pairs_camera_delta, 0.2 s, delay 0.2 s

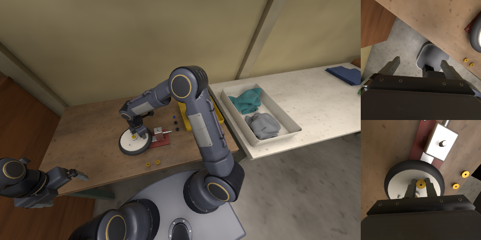R -221 90 707, 0 60 80, 66 60 -45, 24. L -419 261 449, 0 59 81, 73 -55 41, 110. Base. Camera 1508, 0 -59 -80

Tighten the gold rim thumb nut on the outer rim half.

R: position x=-2 y=+0 z=+1 rotation rx=+0.0 ry=-0.3 rz=+0.2 grip=+15 | L: position x=+0 y=+0 z=+0
